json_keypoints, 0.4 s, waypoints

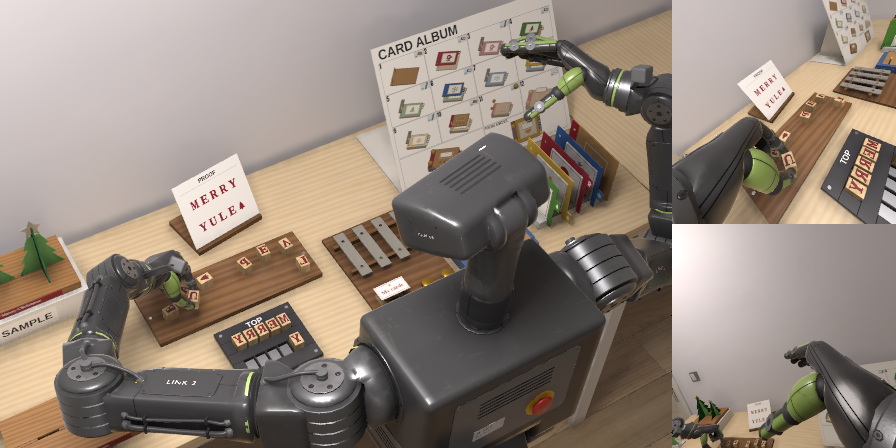R 360 -311 1271, 38 84 -40, 89 -22 40, 96, tips 15 -12 123, 21 106 124, 4 106 125, -13 107 122, -28 104 102. L 524 213 873, -22 -36 -91, -85 53 0, 10, tips 15 -29 124, 15 -64 125, 7 -44 63, -10 -42 57, -22 -41 52. Base. Camera -596 601 2373, 57 -35 -75, -50 -86 2
{"right": {"points": [313.9, -411.0, 1318.3, 308.0, -298.2, 1247.6, 411.3, -323.3, 1294.0], "thumb": [14.9, -12.0, 123.1], "index": [21.1, 105.6, 124.2], "middle": [3.9, 106.3, 125.3], "ring": [-12.5, 106.7, 121.6], "little": [-28.2, 104.4, 102.2]}, "left": {"points": [551.1, 256.8, 981.6, 511.7, 221.4, 872.9, 537.3, 205.6, 873.0], "thumb": [15.2, -29.1, 124.1], "index": [15.1, -64.1, 125.1], "middle": [6.9, -44.3, 63.4], "ring": [-9.8, -41.5, 57.2], "little": [-21.6, -40.9, 51.8]}, "base": [0.0, 0.0, 0.000]}

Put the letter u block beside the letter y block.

{"right": {"points": [313.9, -411.2, 1318.3, 308.0, -298.3, 1247.7, 411.3, -323.5, 1294.1]}, "left": {"points": [506.2, 191.5, 981.8, 457.2, 174.1, 873.2, 467.3, 156.8, 873.3], "thumb": [16.0, -39.7, 121.4], "index": [17.2, -53.2, 122.1], "middle": [6.9, -45.2, 62.9], "ring": [-9.9, -41.5, 57.4], "little": [-21.4, -41.3, 51.3]}, "base": [0.3, -0.5, 0.000]}
